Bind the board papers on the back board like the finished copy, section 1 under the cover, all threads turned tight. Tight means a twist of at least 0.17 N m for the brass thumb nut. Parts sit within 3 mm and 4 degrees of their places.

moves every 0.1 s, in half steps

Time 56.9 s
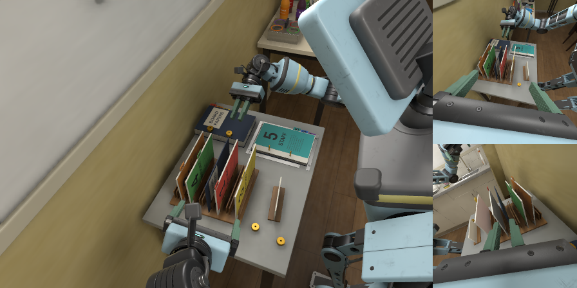C548 R504683440462541417412512546020e597685473 L489646331514554583594520471110e521663239

R426496485526478512500
R431508478518486508500
R445518476510494505500
R460520479504498502500
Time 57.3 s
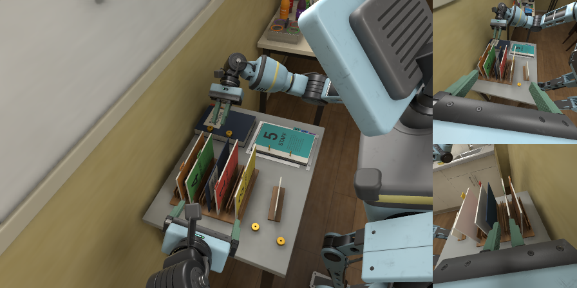C548 R490684436470550419406500535020e580679468 L489646331514554583594520471110e521663239

R480514489
R492504497
hold
hold
R495506488
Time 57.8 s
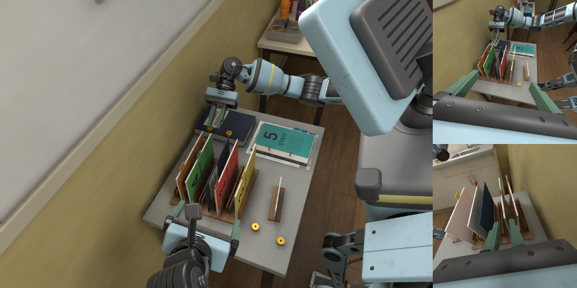C548 R487686434470551419406500535020e577678467 L489646331514554583594520471110e521663239

R490514477
R488520468
R487522466
R488520471
